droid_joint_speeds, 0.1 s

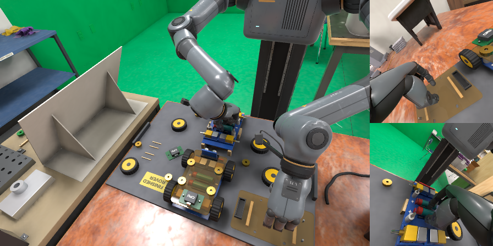R joints 70 30 -67 73 112 -102 -111, 510 -47 63, -4 0 -100, -98 20 4, 3, tips 17 33 124, 25 60 125, 6 45 64, -14 43 57. L joints 61 44 -69 74 43 -57 62, 743 186 64, 0 0 -100, -99 -13 0, 11, tips 17 -28 124, 25 -65 125, 6 -44 74, -13 -40 66. Torso joints 594. Camera 992 161 595, -56 -45 -69, -53 84 -12

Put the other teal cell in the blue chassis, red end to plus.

[-0.01, -0.04, -0.01, -0.05, -0.02, 0.01, -0.03, 1.00, -0.035, -0.141, 0.041, 0.010, 0.137, 0.055, 0.000, 0.000, 0.000, 0.000, 0.000, 0.000, 0.00, -0.01, 0.00, -0.02, 0.00, 0.00, -0.01, 0.88, 0.000, 0.000, 0.000, 0.000, 0.000, 0.000, 0.000, 0.000, 0.000, 0.000, 0.000, 0.000, 0.000]
